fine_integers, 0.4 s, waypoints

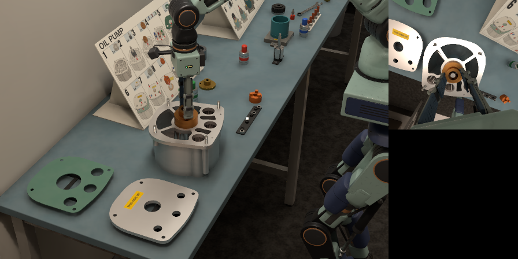R 486 373 172, 0 0 -100, 61 -79 0, 41. Base. Camera -123 1621 1101, 34 -73 -59, -91 -42 -1
48571,37295,17247,-29716,-10191,37,4103,0,0,0

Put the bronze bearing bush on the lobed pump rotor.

48605,37197,16685,-29741,-10193,-7,3127,3,-19,-1
